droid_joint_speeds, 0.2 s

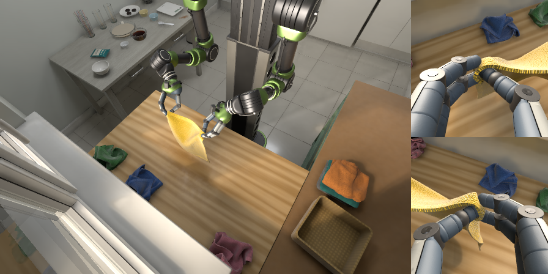R joints 5 -19 140 54 -93 54, 450 -116 1085, 76 27 -59, 41 -90 13, 0, tips 0 -6 142, 12 6 144, -12 6 144. L joints -1 -18 139 52 -90 57, 452 89 1083, 75 -28 -59, -44 -89 -13, 0, tips 0 7 146, 12 -6 148, -12 -4 148. Torso joints 708. Base. Camera 820 407 1833, -40 -35 -85, -57 82 -7

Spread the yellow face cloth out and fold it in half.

[0.24, 0.01, -0.04, 0.13, -0.17, -0.10, 1.00, 0.000, 0.000, 0.000, 0.000, 0.000, 0.000, 0.000, 0.000, 0.000, -0.16, -0.01, -0.07, -0.08, 0.16, 0.03, 1.00, 0.000, 0.000, 0.000, 0.000, 0.000, 0.000, 0.000, 0.000, 0.000, 0.000, 0.000, 0.000, 0.00]
